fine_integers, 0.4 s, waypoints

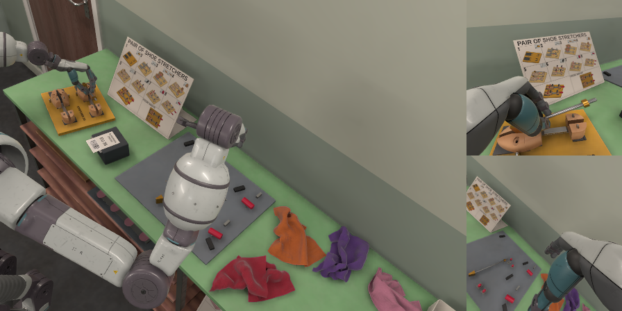R 465 -672 459, 0 0 -100, 100 0 0, 119, tips 21 -14 152, 30 130 154, 6 130 155. L 784 158 93, -7 -45 -89, -93 35 -11, 2, tips 21 -46 153, 33 -67 154, 9 -71 152. Base. Camera -249 -946 1303, 64 22 -74, 45 -88 13
46548,-67178,45869,22207,22210,18,11900,2129,-1356,15192,2995,12957,15361,574,13026,15452,78362,15834,9316,15492,-23121,4965,233,2075,-4617,15315,3325,-6683,15428,896,-7099,15229,0,0,0

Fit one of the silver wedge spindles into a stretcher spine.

46539,-67221,45900,22213,22217,1,11900,2124,-1353,15192,2996,12954,15362,572,13023,15453,77680,14766,6168,16727,-25771,3525,0,2530,-6366,14713,3014,-5414,14894,787,-6367,14912,3,-9,0
